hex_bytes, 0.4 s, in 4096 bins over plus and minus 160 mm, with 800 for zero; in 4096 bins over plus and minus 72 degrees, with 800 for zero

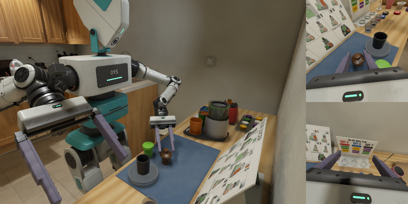R -110 228 254, 64 57 -51, -62 0 -78, 128. L 65 456 652, 9 59 -81, -99 0 -11, 50. Base. Camera 531, 0 33 95, 100 -1 0

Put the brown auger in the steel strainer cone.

8008008008008008000007F47F0805800800800DED800800800
